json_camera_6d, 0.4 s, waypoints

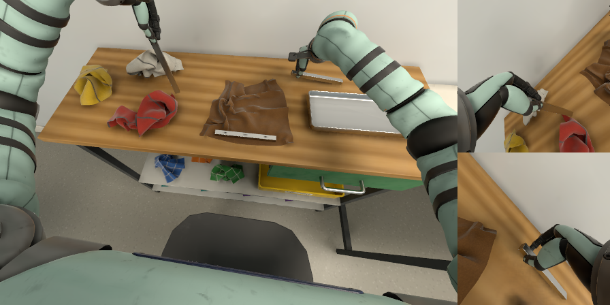R 231 -265 592, 2 43 90, 9 -90 43, 3, tips 14 29 103, 15 51 105, 5 38 53. L -167 -260 400, 3 43 90, -12 90 -42, 2, tips 13 -33 103, 17 -45 104, 3 -51 105. Base. Head 8 55. Camera 1313, -2 -43 -90
{"right": {"position": [0.231, -0.265, 0.592], "rotation": [-0.996, -0.070, 0.056, 0.088, -0.898, 0.431], "gripper": 0.003, "thumb": [0.014, 0.029, 0.103], "index": [0.015, 0.051, 0.105], "middle": [0.005, 0.038, 0.053]}, "left": {"position": [-0.167, -0.260, 0.400], "rotation": [0.992, 0.098, -0.075, -0.120, 0.897, -0.425], "gripper": 0.002, "thumb": [0.013, -0.033, 0.103], "index": [0.017, -0.045, 0.104], "middle": [0.003, -0.051, 0.105]}, "base": [0.000, 0.000, 0.000], "head": [0.141, 0.960]}

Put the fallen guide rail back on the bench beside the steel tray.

{"right": {"position": [0.240, -0.277, 0.565], "rotation": [-0.996, -0.070, 0.056, 0.087, -0.898, 0.432], "gripper": 0.000, "thumb": [0.015, 0.045, 0.097], "index": [0.016, 0.035, 0.098], "middle": [0.005, 0.038, 0.053]}, "left": {"position": [-0.167, -0.260, 0.400], "rotation": [0.992, 0.098, -0.074, -0.120, 0.897, -0.424], "gripper": 0.000, "thumb": [0.011, -0.043, 0.100], "index": [0.017, -0.045, 0.104], "middle": [0.004, -0.042, 0.101]}, "base": [0.000, 0.000, 0.000], "head": [0.139, 0.960]}
